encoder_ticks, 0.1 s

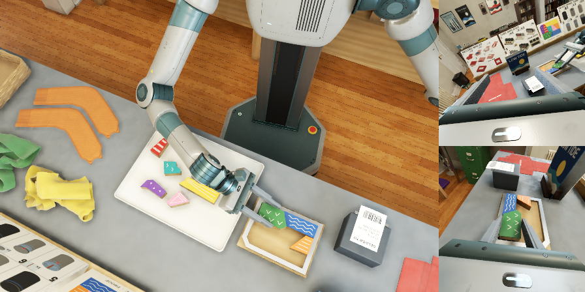R joints 39 23 -52 96 -107 55 -35, 608 70 50, 14 80 -58, 99 -17 0, 54. L joints -1 37 59 135 86 -89 157, 453 484 342, 88 -35 -33, -42 -89 -19, 128. Torso joints 795. Base. Camera 905 39 1115, -40 -16 -90, -27 96 -4
2497,2311,1453,3135,836,2674,1647,54,2035,2473,2716,3578,3025,1036,3836,128,795,0,0,2048

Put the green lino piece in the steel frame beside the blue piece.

2488,2316,1452,3139,834,2668,1643,45,2035,2473,2716,3579,3025,1036,3836,128,795,0,0,2048
